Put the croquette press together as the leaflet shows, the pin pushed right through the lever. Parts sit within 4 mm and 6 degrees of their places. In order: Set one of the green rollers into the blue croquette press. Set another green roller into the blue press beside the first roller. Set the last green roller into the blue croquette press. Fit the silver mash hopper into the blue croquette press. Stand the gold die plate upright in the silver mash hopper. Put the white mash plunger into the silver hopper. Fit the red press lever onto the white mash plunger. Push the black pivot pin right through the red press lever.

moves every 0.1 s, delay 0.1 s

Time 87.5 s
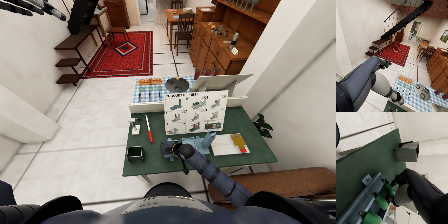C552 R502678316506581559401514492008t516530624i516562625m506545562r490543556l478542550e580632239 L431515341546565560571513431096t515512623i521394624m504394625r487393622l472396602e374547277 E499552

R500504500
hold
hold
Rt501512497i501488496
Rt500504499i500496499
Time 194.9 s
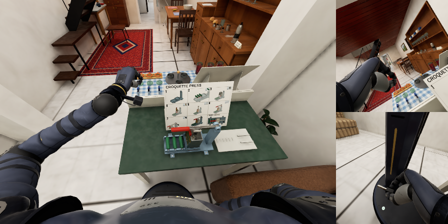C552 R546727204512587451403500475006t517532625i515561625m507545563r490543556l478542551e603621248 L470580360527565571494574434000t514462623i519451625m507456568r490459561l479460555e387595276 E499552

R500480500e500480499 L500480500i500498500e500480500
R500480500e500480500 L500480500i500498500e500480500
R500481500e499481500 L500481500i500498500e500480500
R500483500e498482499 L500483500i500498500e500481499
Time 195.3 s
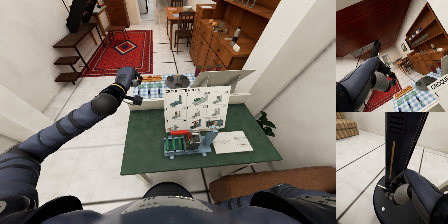C552 R546727204512587451403500475006t517532625i515561625m507545563r490543556l478542551e603621248 L470580360527565571494574434000t514462623i519451625m507456568r490459561l479460555e387595276 E499552

R500485500e496483497 L500485500i500498500e500482498
R500489500e496487497 L500489500i500498500e500486498
R499493500e498492498 L500493500i500498500e500492499
R499496499 Li500498500
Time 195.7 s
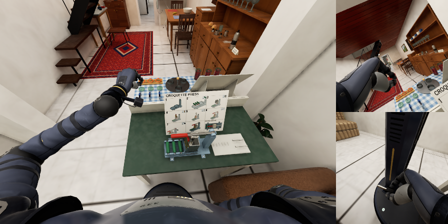C552 R546730204512587452403500476006t517532625i515561625m507545563r490543556l478542551e602622247 L470582360527565571494574433000t514462623i519451625m507456568r490459561l479460555e387595275 E499552

Li500498500
Li500498500
Li500498500
Li500498500
R500499500t500514495i502486495 Li500498500
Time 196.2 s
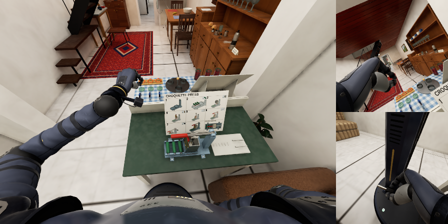C552 R546729204512587451403500475006t517532625i515561625m507545563r490543556l478542551e602621247 L470582360527565571494574434000t514462623i519451625m507456568r490459561l479460555e387595275 E499552

R497496504499501499500 Li500498500
R493493509497502497500 Li500498500
R485486519494504493500 Li500498500
R477478528492506490500 Li500498500
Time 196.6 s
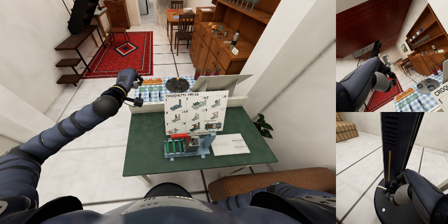C552 R544727206514585448403502478006t516532624i516560625m507545563r490543556l478542551e601621249 L470582360527565571494575434000t514462623i519451625m507456568r490459561l479460555e387595275 E499552

R471472535490508487500t502516495i503485495e485491548 Li500498500
R468469539488509485500t502519494i503482493e481490549 Li500498500
R469469540487511484500t503522492i504479491e482489542 Li500498500
R474469538487512485500i503480492 Li500498500
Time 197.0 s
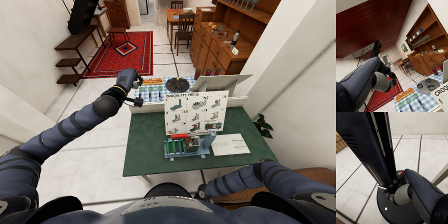C552 R532714221522572434403519488005t516532624i516560625m507545563r490543556l478542551e596618268 L470582360527565571494574434000t514462623i519451625m507456568r490459561l479460555e387595275 E499552

R482471534489514488500t502514496i502487496r500501499 Li500498500
R492474529490516491500 Li500498500
R503477523490518493500 Li500498500
R511479520491520494500t502516495i502485494 Li500498500
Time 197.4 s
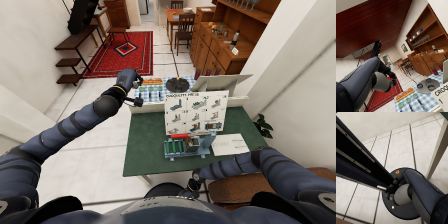C552 R526701235516556419406534505006t516532624i516560625m507545563r490544555l478542550e595612278 L470582360527565571494575434000t514462623i519451625m507456568r490459561l479460555e387595275 E499552

R514479519492520495500t502519493i502482492 Li500498500
R514479519493520495500t502515495i502487495e529480492 Li500498500
R514480518493521495500e528480491 Li500498500
R514480517492521496500i502487496e528480487 Li500498500
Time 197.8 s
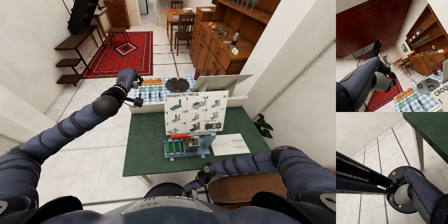C552 R530692243494546411415544528006t516532624i516560625m507545563r490544555l478542550e607604275 L470582360527565571494575434000t514462623i519451625m507456568r490459561l479460555e387595275 E499552

R514480517492521496500t502516495i502485495 Li500498500
R514479517493520495500t502514496i502487496 Li500498500
R514479516493520495500 Li500498500
R513479517493521495500 Li500498500
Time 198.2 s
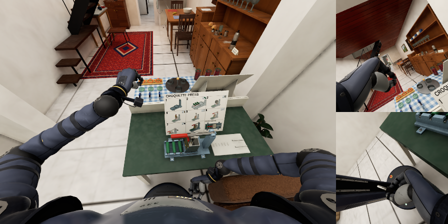C552 R536682251469538413430553548006t516532624i516560625m507545563r490544555l478542550e619595269 L470582360527565571494575434000t514462623i519451625m507456568r490459561l479460555e387595275 E499552

R514479516492521496500 Li500498500
R514479517492521496500 Li500498500
R514479516492520495500 Li500498500
R513479516493520495500 Li500498500
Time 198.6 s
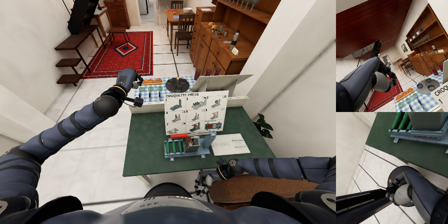C552 R542672259442531425455565561006t516532624i516560625m507545563r490544555l478542550e630583260 L470582360527565571494575434000t514462623i519451625m507456568r490459561l479460555e387595275 E499552

R513479516493521496500 Li500498500
R513479516493521496500 Li500498500
R513479515492520495500 Li500499500
R513478515492520495500
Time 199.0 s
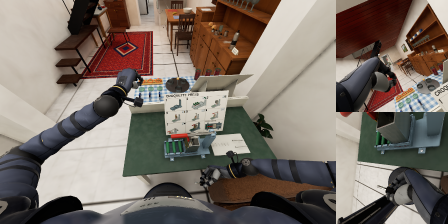C552 R546664266425528440477573564006t516532624i516560625m507545563r490544555l478542550e634575254 L470582360527565571494575434000t514462623i519451625m507456568r490459561l479460555e387595275 E499552

R512478515493521496500
R512480515493521496500 Li500498500
R512482515492520497500 Li500498500
R512484516492520498500 Li500498500
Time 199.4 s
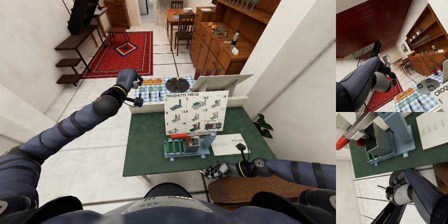C552 R551655274411528463501581559006t516532624i516560625m507545563r490544555l478542550e638564246 L470582360527565571494575434000t514462623i519451625m507456568r490459561l479460555e387595275 E499552

R511487516492521499500 Li500498500
R511489516492521500500 Li500498500
R511490516492521501500 Li500498500
R511490516492521501500 Li500498500
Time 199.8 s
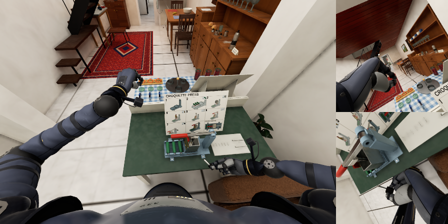C552 R556649282404526489519587545006t516532624i516560625m507545563r490544555l478542550e639558239 L470582360527565571494575434000t514462623i519451625m507456568r490459561l479460555e387595275 E499552

R510490515492521500500 Li500498500
R510490515491521500500 Li500498500
R510490516492521501500 Li500498500
R510490516492520500500 Li500498500
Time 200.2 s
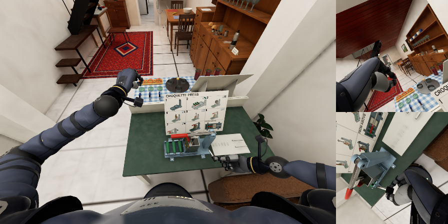C552 R561645290405526516530592526006t516532624i516560625m507545563r490544555l478542550e640554235 L470582360527565571494575434000t514462623i519451625m507456568r490459561l479460555e387595275 E499552

R508491515492519500500e500498491 Li500498500e500500500
R508491516493518500500 Li500498500
R506493516495514501500 Li500498500
R504496513496510500500 Li500498500
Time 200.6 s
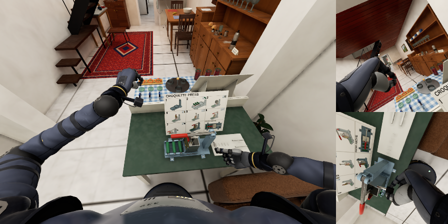C552 R565641297412529538534594508006t516532624i516560625m507545563r490544555l478542550e640553231 L470582360527565571494575434000t514462623i519451625m507456568r490459561l479460555e387595275 E499552

R502498510498506500500 Li500498500
R500499506t503515495 Li500498500
Li500498500
Li500498500
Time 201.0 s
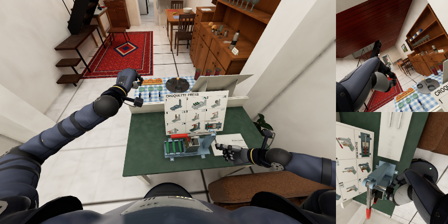C552 R566640301415529544534594503006t517532624i516560625m507545563r490544555l478542550e640553232 L470582360527565571494574434000t514462623i519451625m507456568r490459561l479460555e387595275 E499552

Li500498500
R500500500 Li500498500
Li500498500
R500501503502498500500 Li500498500
R499502505504497500500t501514496 Li500498500
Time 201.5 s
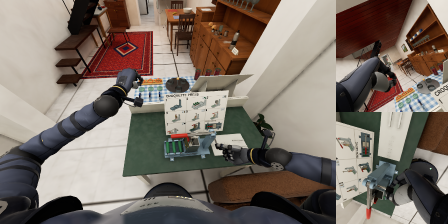C552 R566640301415529544534594503005t518532624i516561625m507545563r490544555l478542550e640554233 L470582360527565571494574434000t514462623i519451625m507456568r490459561l479460555e387595275 E499552

R499501507503497501500 Li500498500
R499500507 Li500498500
R499500507501500500500 Li500498500
R499500507 Li500498500
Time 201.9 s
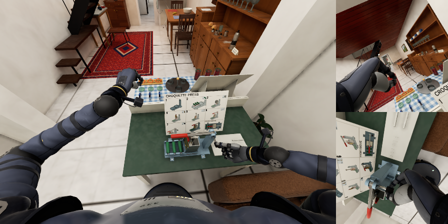C552 R565640304413527541533594508006t518532624i516561625m507545563r490544555l478542550e640555235 L470582360527565571494574434000t514462623i519451625m507456568r490459561l479460555e387595275 E499552

R499499507 Li500498500
R500499508 Li500498500
R500500508 Li500498500
R499500508 Li500498500
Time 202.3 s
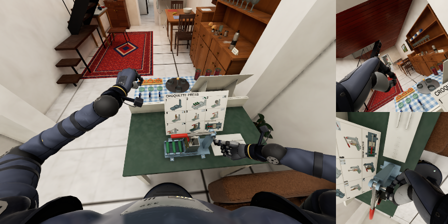C552 R565640308413527542534594509006t517532624i516561625m507545563r490544555l478542550e640556238 L470582360527565571494575434000t514462623i519451625m507456568r490459561l479460555e387595275 E499552

R499500508 Li500498500
R499500508 Li500498500
R499500507 Li500498500
R500500506 Li500498500
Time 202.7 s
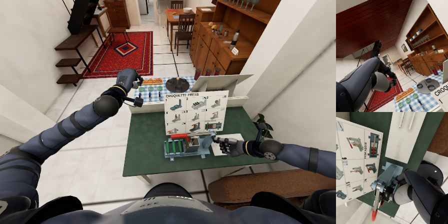C552 R565640311413527542534594509006t517532624i516561625m507545563r490544555l478542550e640557240 L470582360527565571494574434000t514462623i519451625m507456568r490459561l479460555e387595275 E499552

R500500504 Li500498500
R500500502 Li500498500
Rt501517494i502483494 Li500498500
Rt502521493i503480492 Li500498500
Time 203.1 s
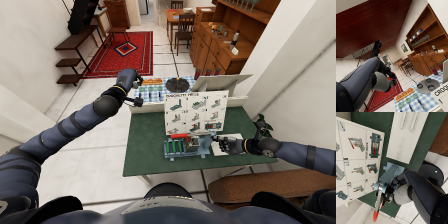C552 R565640312413527542534594509006t517532625i516560625m507545563r490544555l478542550e639557241 L470582360527565571494575434000t514462623i519451625m507456568r490459561l479460555e387595275 E499552

Rt502519493i503482493 Li500498500
Rt501508498i501492498 Li500498500
Rt500499500i500501500 Li500498500
Rt500498500i500502500 Li500498500
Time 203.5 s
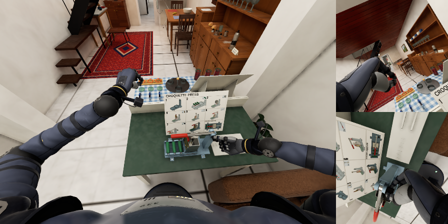C552 R565640312413527542534594509006t517532625i515561625m507545563r490544555l478542550e639557241 L470582360527565571494575434000t514462623i519451625m507456568r490459561l479460555e387595275 E499552

Rt500497500i500503500 Li500498500
Rt501496500i500504500 Li500498500
Rt500493500i500507500m500499504r500498504l500499503 Li500498500
Rt499495500r500499503 Li500498500
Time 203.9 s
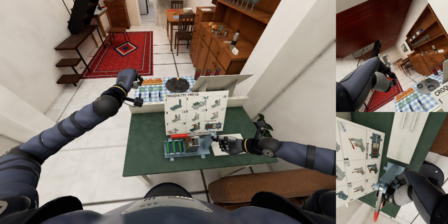C552 R565640313413527542534594509013t517527625i516565625m507545563r490544555l478542551e639557241 L470582360527565571494574434000t514462623i519451625m507456568r490459561l479460555e387595275 E499552

Rm500498508r500498506l501498506 Li500498500
Rt499499500m500499507r500499504l501499503 Li500498500
Rm499500506r500500504l501498503 Li500498500
Rt499500500r500500502l501499503 Li500498500
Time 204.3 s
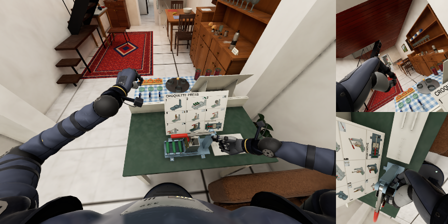C552 R565640313413527542534594509018t516523625i516570625m507543572r490541562l479540556e639557241 L470582360527565571494574434000t514462623i519451625m507456568r490459561l479460555e387595275 E499552

Rr500500502 Li500498500
Rr500500502 Li500498500
Rr500500502l500500501 Li500498500
Ri499500500r500499501 Li500498500
R503499498r500499501 Li500498500
R506498496 Li500498500
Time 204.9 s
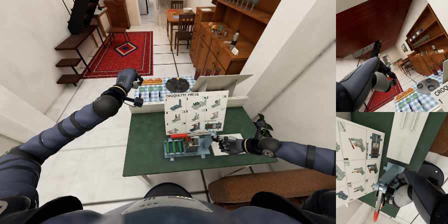C552 R565640313413527542534594509018t515523625i515570625m506543574r490541565l479539559e639557241 L470582360527565571494574434000t514462623i519451625m507456568r490459561l479460555e387595275 E499552

R513496491 Li500498500
R520493486500499501500 Li500498500
R523493480499498503500 Li500498500
R522493476499497504500e499490469 Li500498500
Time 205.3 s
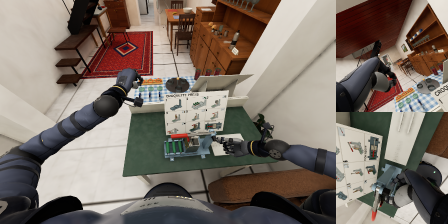C552 R570639309413527542533594509018t515523625i515570625m506543574r490540566l479539559e640554234 L470582360527565571494574434000t514462623i519451625m507456568r490459561l479460555e387595275 E499552

R521493475499496505500e497494466 Li500498500
R523493470501498508500
R527494466504502509500
R529495474507506509500e486510447
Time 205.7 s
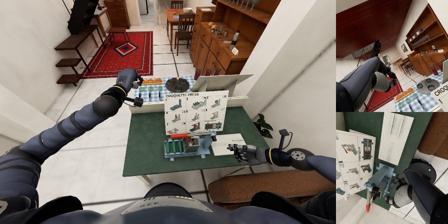C552 R580636297410520538525596508018t515523625i515570625m506543574r490540566l479539559e638550218 L470582360527565571494574434000t514462623i519451625m507456568r490459561l479460555e387595275 E499552

R529497487507509508500e485519457 Le500501500
R528497509505506508500
R528496528503501509500
R527495539500497509500
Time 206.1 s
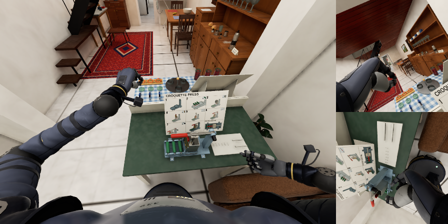C552 R595633294413503549512598516018t515523625i515570625m506543574r490540566l479539559e634558205 L470582360527565571494575434000t514462623i519451625m507456568r490459561l479460555e387595276 E499552

R524494540498495507500
R517495530499495505500
R510496518500497503500
R504497508500499502500
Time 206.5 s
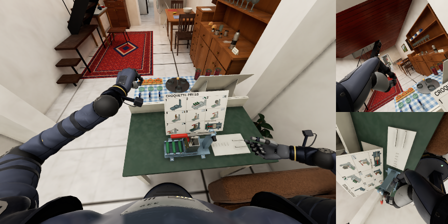C552 R603630307410495543502599515018t515523625i515570625m506543574r490540566l479539559e637560217 L470582360527565571494574433000t514462623i519451625m507456568r490459561l479460555e386595275 E499552

hold
Lt500497499
hold
hold
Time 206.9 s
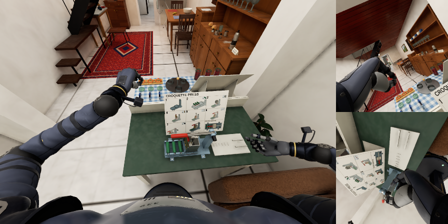C552 R604630309410493542500599515018t515523625i515570625m506543574r490540566l479539559e638560221 L470582360527565571494575434000t514462623i519451625m507456568r490459561l479460555e387595275 E499552

hold
hold
hold
hold
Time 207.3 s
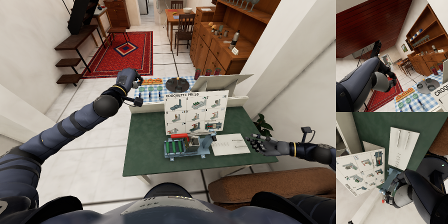C552 R604630309410493543500599515018t515523625i515570625m506543574r490540566l479539559e638560221 L470582360527565571494575434000t514462623i519451625m507456568r490459561l479460555e387595275 E499552

hold
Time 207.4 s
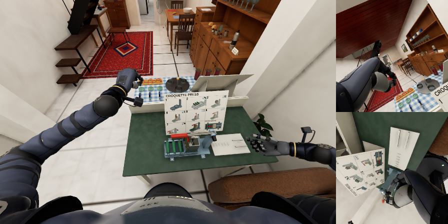C552 R604630309410493543500599515018t515523625i515570625m506543574r490540566l479539559e638560221 L470582360527565571494575434000t514462623i519451625m507456568r490459561l479460555e387595275 E499552

hold
Li500498500
Li500498500
Li500498500
Li500498500
Lt500496499i500498500
Li500498500
R500500500 Li500498500
Li500498500
Li500498500
Li500498500
Li500498500
Li500498500
Li500498500
Li500498500
Li500498500
Li500498500
Li500498500
Li500498500
Li500498500
Li500498500
Li500498500
Li500498500
Li500498500
done
